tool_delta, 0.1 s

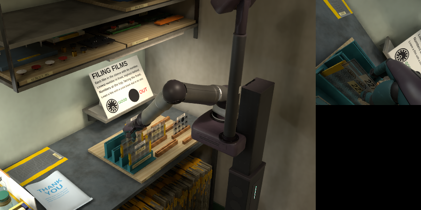R -146 1111 1644, 11 96 26, -80 -7 60, 5, tips 16 36 125, 24 56 126, 7 55 126, -10 43 56, -22 42 51. Camera 1275, 0 48 88, 100 0 0

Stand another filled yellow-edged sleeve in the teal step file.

R488503462500500500518t500488499i500512499m500514499r500500503l500499504
